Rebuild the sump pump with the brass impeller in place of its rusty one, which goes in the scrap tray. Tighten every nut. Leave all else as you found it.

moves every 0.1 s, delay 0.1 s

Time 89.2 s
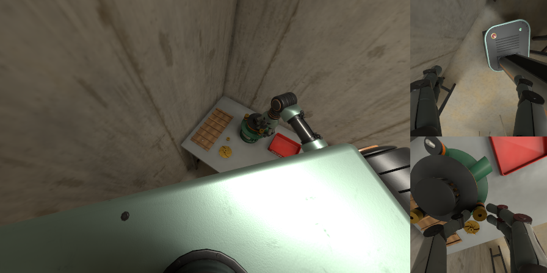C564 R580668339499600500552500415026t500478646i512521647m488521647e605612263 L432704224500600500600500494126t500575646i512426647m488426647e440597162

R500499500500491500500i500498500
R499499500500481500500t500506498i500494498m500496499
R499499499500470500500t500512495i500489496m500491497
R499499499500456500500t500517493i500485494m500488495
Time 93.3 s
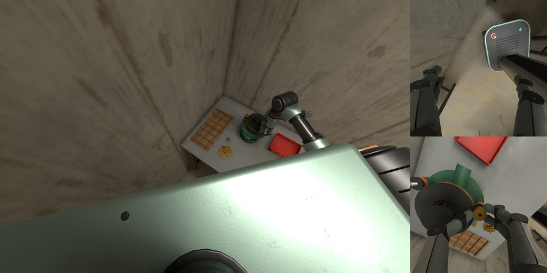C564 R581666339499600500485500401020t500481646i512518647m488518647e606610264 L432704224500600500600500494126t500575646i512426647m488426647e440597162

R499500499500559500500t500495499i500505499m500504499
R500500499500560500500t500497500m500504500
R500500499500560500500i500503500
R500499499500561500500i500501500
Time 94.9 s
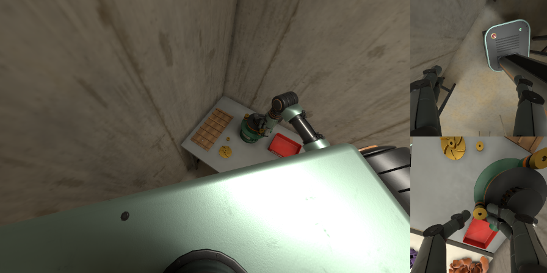C564 R581666338500600500537500593029t500476646i512523646m488523647e606611263 L432704224500600500600500494126t500575646i512426647m488426647e440597162

R499500500500560500500
R499500500500559500500
R499499500500560500500
R500499501500561500500
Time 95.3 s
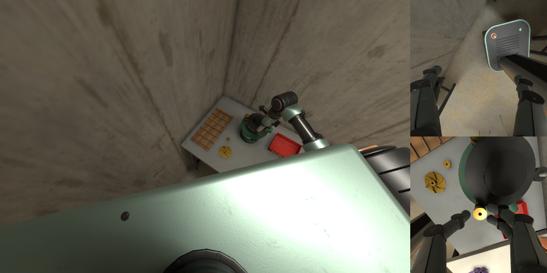C564 R580667338500600500594501534029t500476646i512523646m488523647e606611264 L432704224500600500600500494126t500575646i512426647m488426647e440597162

R500499501500560500500
R500501500500561500500
R500503500500562500500
R500504500500553500500
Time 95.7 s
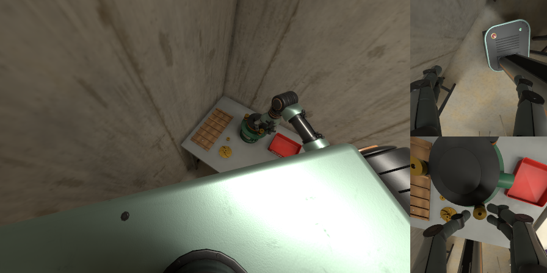C564 R580667339499600500587501451029t500476646i512523646m488523647e606611263 L432704224500600500600500494126t500575646i512426647m488426647e440597162

R500503500500542500500
R500502500500524499500
R500501500500510499500
R499499500500502500500
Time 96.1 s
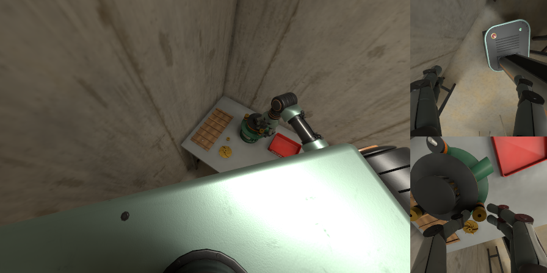C564 R581668339499600500554500416029t500476646i512523646m488523647e605612263 L432704224500600500600500494126t500575646i512426647m488426647e440597162

hold
hold
R500500499500499500500t500504500i500497500m500497500
R500500499500497500500t500510500i500489500m500490500
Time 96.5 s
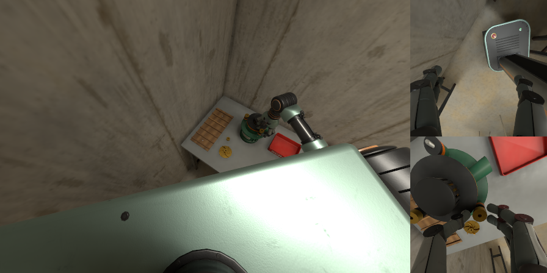C564 R581668339499600500552500415028t500477646i512522646m488522647e605612263 L432704224500600500600500494126t500575646i512426647m488426647e440597162

R500499500500495500500t500505498i500497499m500497499
R499499500500491500500t500501500i500498500m500498500
R499499499500481500500t500504499i500497499m500498499
R499499499500470500500t500510497i500491498m500492498
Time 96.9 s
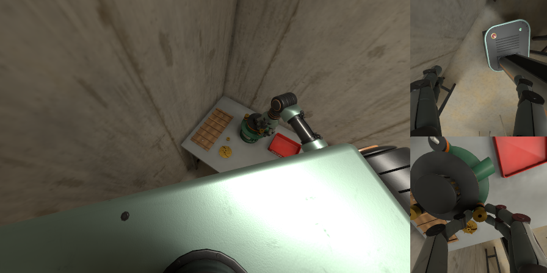C564 R580669339499600500565500424020t500481645i512519647m488518646e605612263 L432704224500600500600500494126t500575646i512426647m488426647e440597162

R499499499500457500500t500516494i500486496m500488496
R499499499500447500500t500517493i500486495m500488496
R499499499500441500500
R499499498500439500500
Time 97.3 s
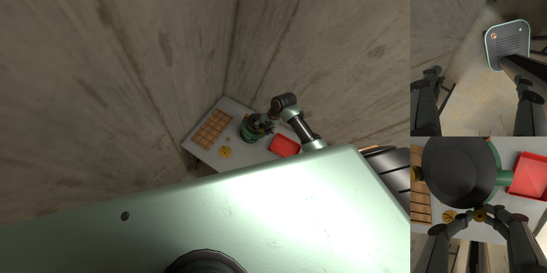C564 R580669339500600499598500483014t500484645i512516646m488515646e604612263 L432704224500600500600500494126t500575646i512426647m488426647e440597162

R500499498500440500500
R500499499500439500500m500488496
R500499499500440500500
R500499499500440500500
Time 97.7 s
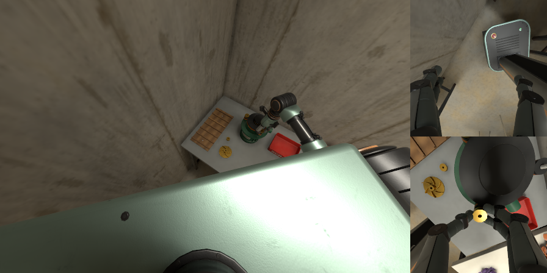C564 R580669338500600499584500554014t500484645i512516646m488515646e604612263 L432704224500600500600500494126t500575646i512426647m488426647e440597162

R500499499500440500500
R500499499500440500500
R500499500500440500500
R500499500500439500500
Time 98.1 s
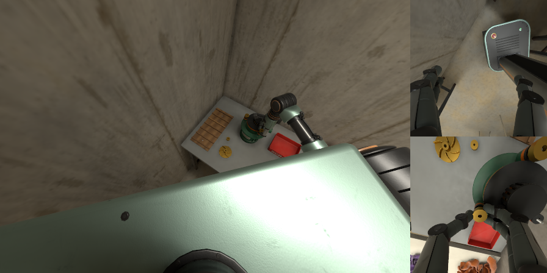C564 R581668338501600500506500600014t500484645i512516646m488515646e605612263 L432704224500600500600500494126t500575646i512426647m488426647e440597162

R500499500500440500500
R500499500499439500500
R500499500499439500500
R500499500500440500500
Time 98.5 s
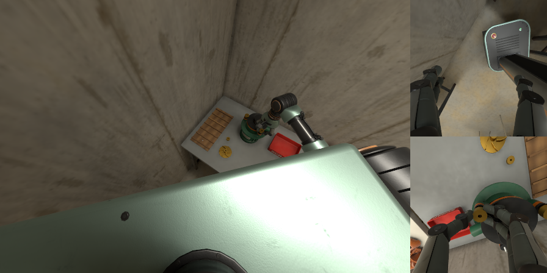C564 R581668338501600500437501578014t500484645i512516646m488515646e605611263 L432704224500600500600500494126t500575646i512426647m488426647e440597162

R499499500500440500500
R500499500500440500500
R499499500500440500500
R499499500500439500500
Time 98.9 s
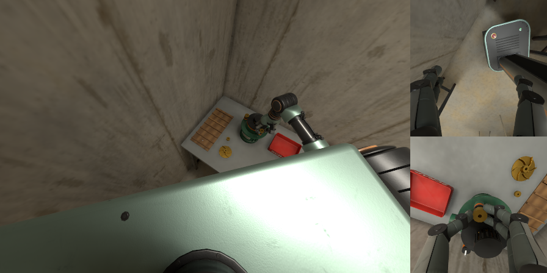C564 R581668339500600501400500495014t500484645i512516646m488515646e606611263 L432704224500600500600500494126t500575646i512426647m488426647e440597162

R499499500500439500500
R499499500500441500500
R499498500500440500500
R499497500500440500500
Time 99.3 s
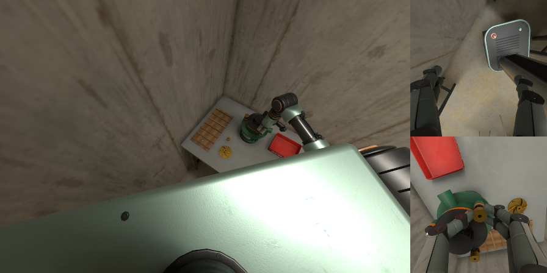C564 R581668339499600501439500421014t500484645i512516646m488515646e606611263 L432704224500600500600500494126t500575646i512426647m488426647e440597162

R499497500500441500500
R499498499500448499500
R498498499500458500500
R499498500500474500500
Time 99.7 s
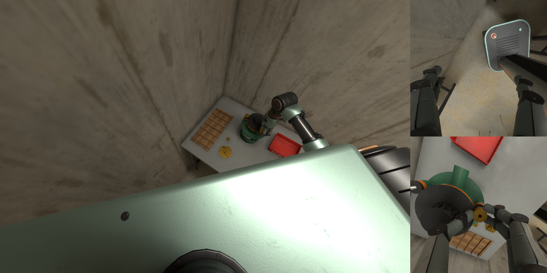C564 R581668339499600500507500400014t500484645i512516646m488515646e605611264 L432704224500600500600500494126t500575646i512426647m488426647e440597162

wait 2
R499499499500500500500
hold
Rt500517492i500486495m500487495
Rt500524488i500481492m500481492
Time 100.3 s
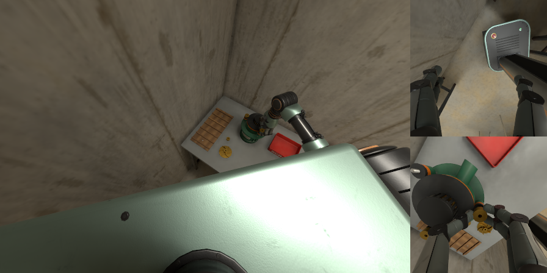C564 R581667339499600500517500401014t500484645i512516646m488515646e605611264 L432704224500600500600500494126t500575646i512426647m488426647e440597162

R500497499t500525487i500480492
R500491499500501500500t500525487i500479491m500480491
R499486497500503500500
R497488488500512500500
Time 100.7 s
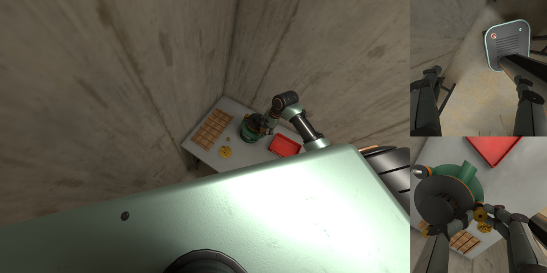C564 R581665339499600500515500401013t500485645i512516646m488515646e607610264 L432704224500600500600500494126t500575646i512426647m488426647e440597162

R496495477500523500500
R494501466500535500500
R493506458500544500500
R492511454500549500500
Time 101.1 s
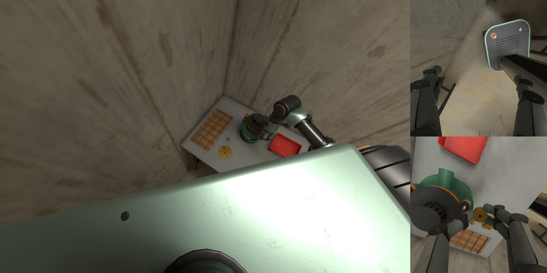C564 R578665326500600500471500404013t500485645i512516646m488515646e614605255 L432704224500600500600500494126t500575646i512426647m488426647e440597162

R491516453500552500500
R491523456500554500500
R491530459500555500500
R492536463499556500500
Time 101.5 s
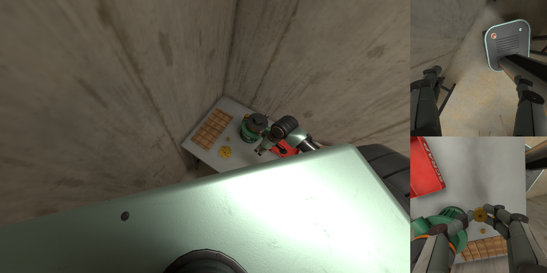C564 R575674309500600501413501450013t500485645i512516646m488515646e614604240 L432704224500600500600500494126t500575646i512426647m488426647e440597162

R493540466499556500500
R495543468500557500500
R496543467500557500500
R497540466500556500500
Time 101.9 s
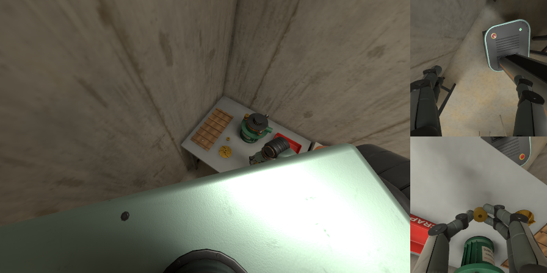C564 R573689297500600500402500518013t500485645i512516646m488515646e604609228 L432704224500600500600500494126t500575646i512426647m488426647e440597162

R498538463500556500500
R498533462500553500500
R498527462500550500500
R498522467500542500500
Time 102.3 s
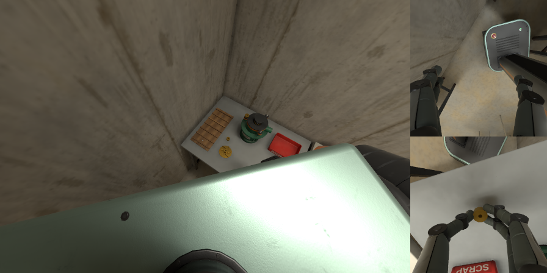C564 R571706279500600500450500586013t500485645i512516646m488515646e592609213 L432704224500600500600500494126t500575646i512426647m488426647e440597162

R499516478500528500500
R499513488500516500500
R500511496
R500508500
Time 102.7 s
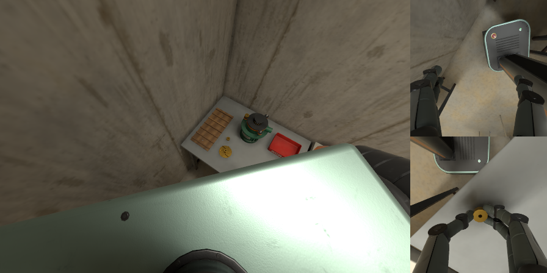C564 R571711273500600500475500597013t500485645i512516646m488515646e589609210 L432704224500600500600500494126t500575646i512426647m488426647e440597163

hold
hold
hold
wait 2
R500500502
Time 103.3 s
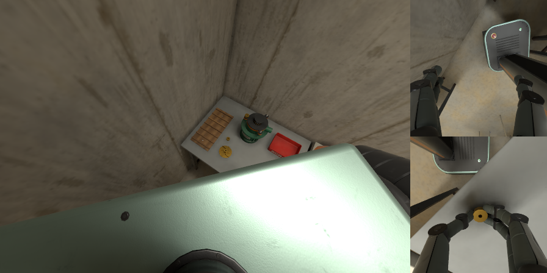C564 R571713273500600500475500597013t500485645i512516646m488515646e588609210 L432704224500600500600500494126t500575646i512426647m488426647e440597162

hold
hold
R500499500
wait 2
Rt500513495i500489496m500489496
Rt500501500i500499500m500499500
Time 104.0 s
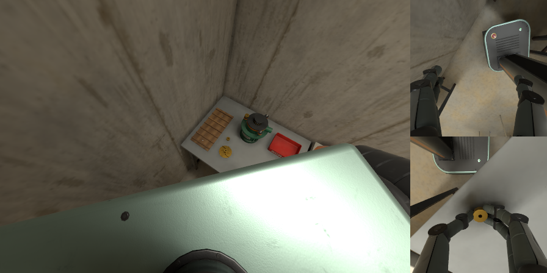C564 R571713273500600500475500597013t500485645i512516646m488515646e588610210 L432704224500600500600500494126t500575646i512426647m488426647e440597162

Rt500499500i500501500m500501500
Rt500498500i500503500m500503500
Rt500497499i500504499m500504499
Rt500493500i500507500m500507500
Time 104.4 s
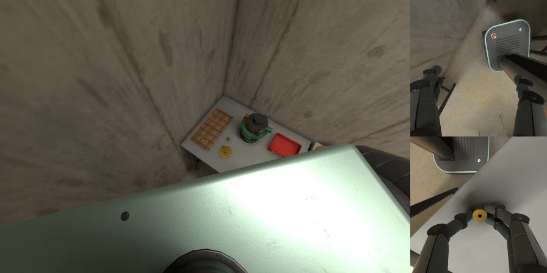C564 R571713273500600500475500597018t500482645i512518647m488517646e588610210 L432704224500600500600500494126t500575646i512426647m488426647e440597162

Rt500493500i500507500m500507500
Ri500504500
Rm500502500
hold
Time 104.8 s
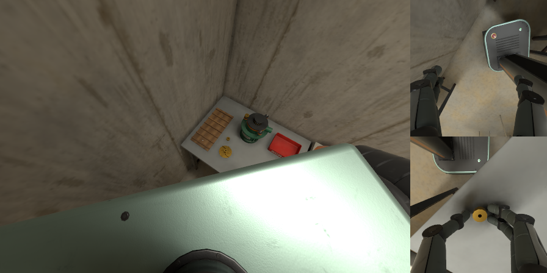C564 R571713273500600500475500597033t500475645i512524646m488524646e588610210 L432704224500600500600500494126t500575646i512426647m488426647e440597162

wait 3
R500499501
R500498501
R500497501
R500492500
R500485500
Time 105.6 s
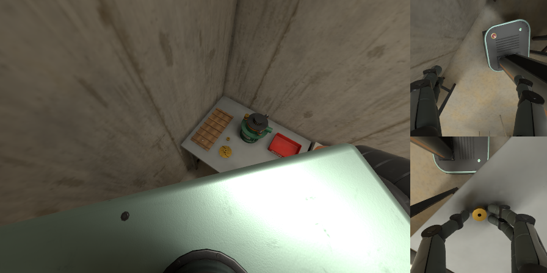C564 R571712273500600500475500597033t500475645i512524646m488524646e589609210 L432704224500600500600500494126t500575646i512426647m488426647e440597162

R500480504500505499500
R500477511500513499500
R500474521500523500500
R499469531500533500500
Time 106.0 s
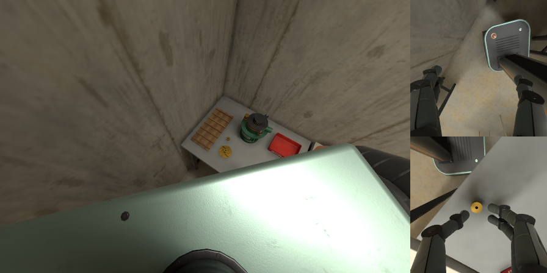C564 R571704276501600500487500599033t500474645i512524646m488524646e592607210 L432704224500600500600500494126t500575646i512426647m488426647e440597163

R497464540500541500500
R495461546500547500500
R494459550500550500500
R492460551500551500500
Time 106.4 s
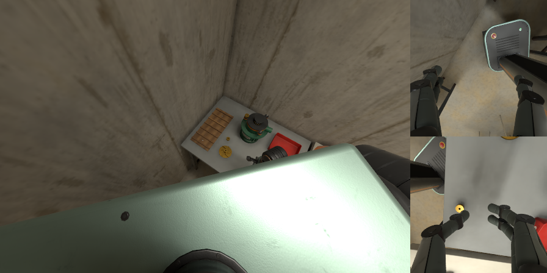C564 R570689292500600500544500590033t500474645i512524646m488524646e600609220 L432704224500600500600500494126t500575646i512426647m488426647e440597162

R491462552500551500500
R491463553500552500500
R491464554500552500500
R490466555500552500500
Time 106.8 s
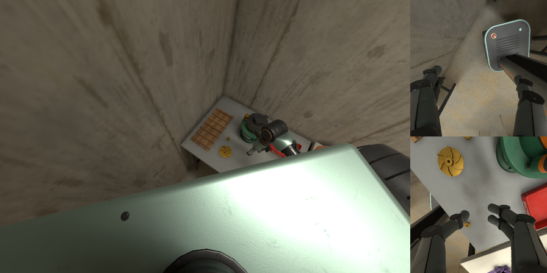C564 R568673313500600499592500539033t500474645i512524646m488524646e601614239 L432704224500600500600500494126t500575646i512426647m488426647e440597162

R490468556500552500500
R491471556500550500500
R491474557500550500500
R493479561501551500500
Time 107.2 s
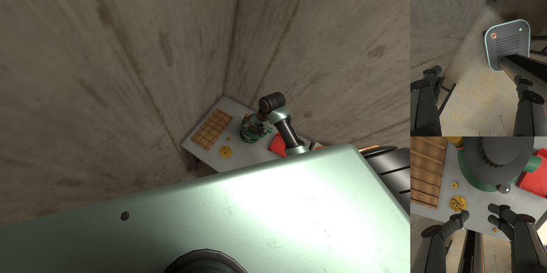C564 R564660340499600499591500459033t500474645i512524646m488524646e589620267 L432704224500600500600500494126t500575646i512426647m488426647e440597162

R496489558501548499500
R500500554501545499500
R504508542500537500500
R506511530501528500500
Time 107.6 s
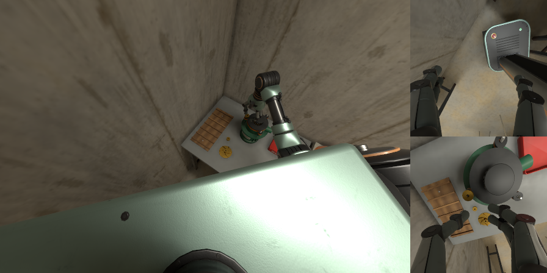C564 R564658361499600499551500414033t500474645i512524646m488524646e579618285 L432704224500600500600500494126t500575646i512426647m488426647e441597162

R505509517501517500500
R503504506
R501500501501502499500
hold
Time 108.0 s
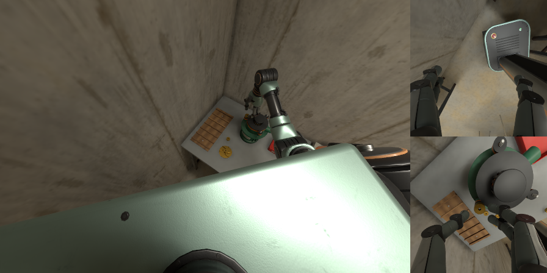C564 R565661366499600500537500407033t500474645i512524646m488524646e577616289 L432704224500600500600500494126t500575646i512426647m488426647e440597162

hold
hold
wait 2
R500499498
hold
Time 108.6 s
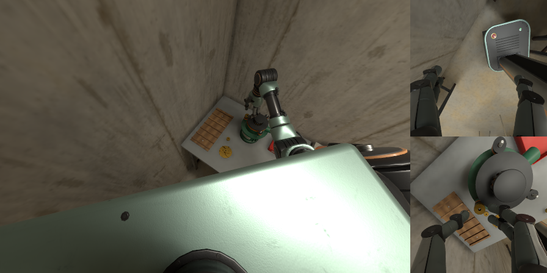C564 R565661366500600500537500407033t500474645i512524646m488524646e577617288 L432704224500600500600500494126t500575646i512426647m488426647e440597162

R500499498
hold
hold
R499507499500501500500
R498515499500502500500
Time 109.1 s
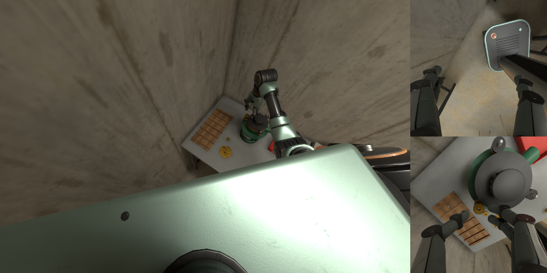C564 R565661366500600500537500407033t500474645i512524646m488524646e577617288 L432704224500600500600500494126t500575646i512426647m488426647e440597162

R497519499
R498516499
R500510499
hold
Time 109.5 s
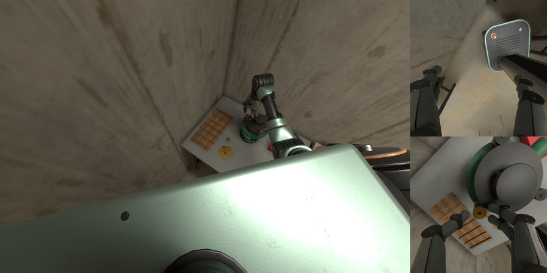C564 R564668365500600500535500406033t500474645i512524646m488524646e576618287 L432704224500600500600500494126t500575646i512426647m488426647e440597162

hold
hold
R500499499500499500500t500508500i500493500m500492500
R500499499500498500500t500502500i500499500m500499500
R500499499500495500500t500509497i500493498m500493498
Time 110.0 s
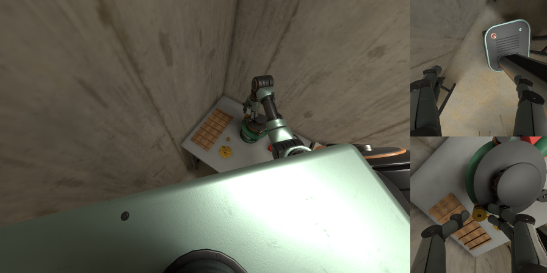C564 R565669365500600500535500407030t500476645i512524646m488523646e576618287 L432704224500600500600500494126t500575646i512426647m488426647e440597162

R499499499500491500500t500504500i500496500m500496500
R499499499500481500500
R499499499500470501500t500497501
R500499498500456501500i500497501m500503501
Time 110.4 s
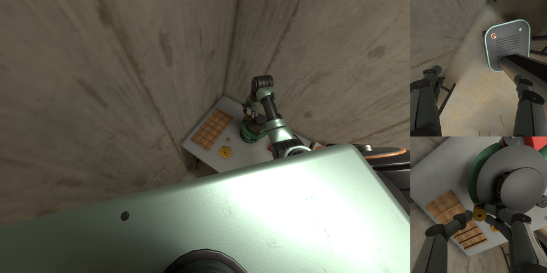C564 R564669365500600500553500415020t500481645i512518646m488518646e575618287 L432704224500600500600500494126t500575646i512426647m488426647e440597162

R500499499500447500500t500505498i500497499m500497499
R501499499501442500500t500515495i500490497m500490497
R500499499500440500500t500523490i500484493m500483493
R500499498500440500500t500520491
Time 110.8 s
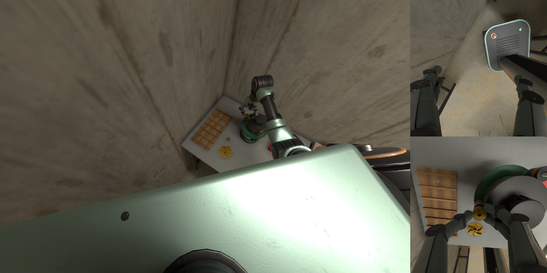C564 R564669365500600500593500464017t500482644i512517646m488517646e575618287 L432704224500600500600500494126t500575646i512426647m488426647e440597162

R500499498500439500500t500515494i500489496m500490496
R500499498500440501500m500490496
R501499498500439500500
R501499499500440500500
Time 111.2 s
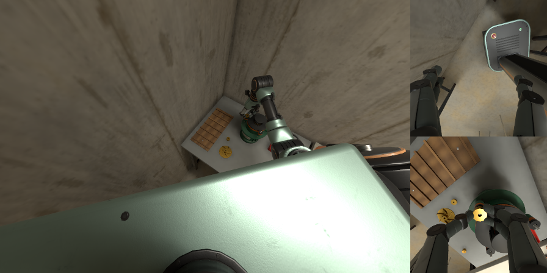C564 R564669365500600499584500554015t500484644i512516646m488515646e575618287 L432704224500600500600500494126t500575646i512426647m488426647e440597162

R501499499500439500500
R501499499500439500500
R501499499500440500500
R501499499500439500500
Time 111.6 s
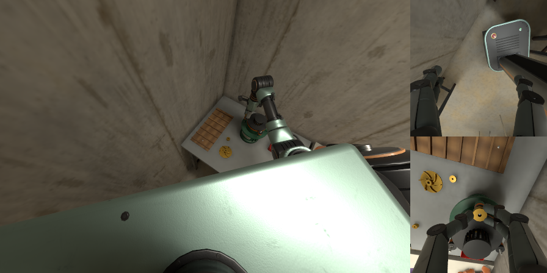C564 R565669365501600500525500597015t500484644i512516646m488515646e576618287 L432704224500600500600500494126t500575646i512426647m488426647e440597162

R501499499500440500500
R500499499500440500500
R500499500500440500500
R500499500500439500500t500515494m500489496
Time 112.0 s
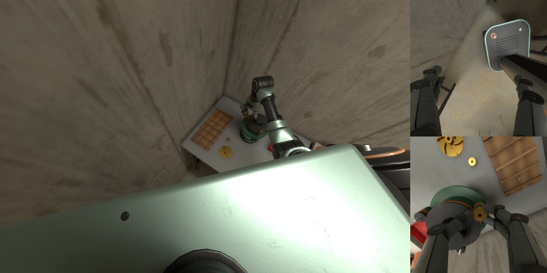C564 R565669365501600500436500577015t500484644i512516646m488516646e576618286 L432704224500600500600500494126t500575646i512426647m488426647e440597162

R500499500500440500500t500516493i500488495m500488496
R500499500500440500500t500514494i500489496m500489496
R500499500499439500500
R500499499500439500500
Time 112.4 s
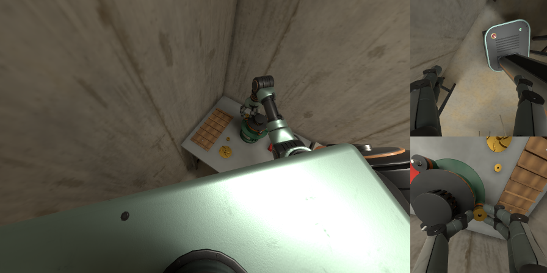C564 R565669365500600501401500514015t500484644i512516646m488516646e576618286 L432704224500600500600500494126t500575646i512426647m488426647e440597162

R499499499500439500500
R499499499500440500500
R499499499500440500500t500517493i500488495m500488496
R499499499500439500500i500487495m500487496
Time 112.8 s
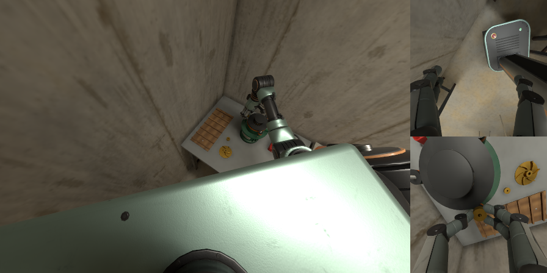C564 R565669365500600500431500428015t500484644i512516646m488516646e576618287 L432704224500600500600500494126t500575646i512426647m488426647e440597162

R499499499500446500500t500516494i500489496m500489496
R500499499500458500500
R500499499501474500500t500515494
R500499499501489500500
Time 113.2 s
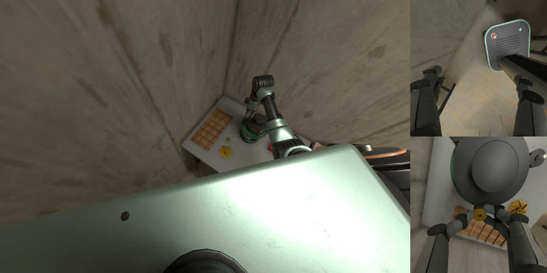C564 R565669366499600500488500401015t500484645i512516646m488515646e576618287 L432704224500600500600500494126t500575646i512426647m488426647e440597162

hold
hold
R500497499500503500500t500513495i500491497m500491497
R501496499500507500500t500505498i500496499m500496499
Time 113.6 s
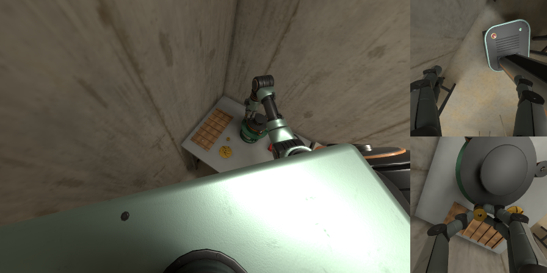C564 R565669366499600501497501400015t500484645i512516646m488515646e576618287 L432704224500600500600500494126t500575646i512426647m488426647e440597162

R501494499500518500500t500499500i500501500m500501500
R501493498500530500500t500498500i500502500m500502500
R500494498500545500500t500497500i500503500m500502500
R500497498500554500500t500496500i500504500m500503500
